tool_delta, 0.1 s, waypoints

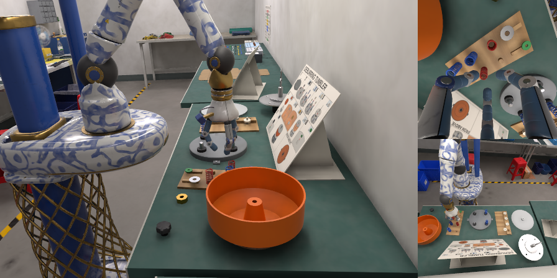R 22 395 834, 0 100 0, -30 0 95, 36, tips 0 -26 147, 23 13 147, -22 13 147. Base. Camera 506, -2 40 91, 100 6 0

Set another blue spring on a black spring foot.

R502467508501500498499t500501500i500500500m500500500 B500500500
